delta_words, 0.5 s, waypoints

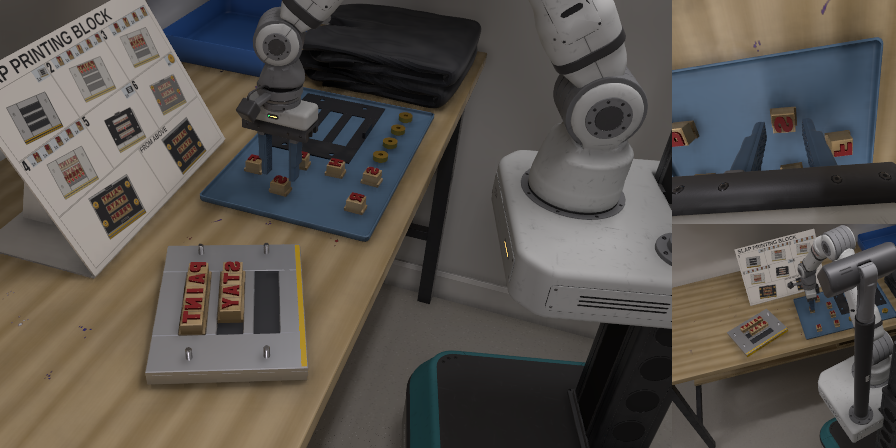R -62 607 981, 1 100 0, -92 0 39, 38. Camera 655, 3 59 81, 100 -5 0

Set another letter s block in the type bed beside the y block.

R right 1 down 19 near 1 tipaway 0 close 5
